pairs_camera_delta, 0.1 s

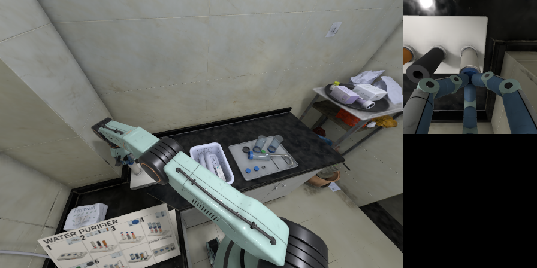R -397 146 742, -2 67 75, -97 -19 15, 6, tips 0 -11 145, 9 6 146, -9 6 146. Base. Head -16 48. Camera 828, 0 -68 -74

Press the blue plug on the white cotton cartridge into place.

position x=-1 y=+13 z=+15 rotation rx=-0.2 ry=+0.3 rz=-0.3 grip=-5 thumb thumb_x=+0 thumb_y=+3 thumb_z=-1 index index_x=-4 index_y=-4 index_z=-3 middle middle_x=+5 middle_y=-3 middle_z=-3 | base forward=+0 left=+0 turn_left=+0.0
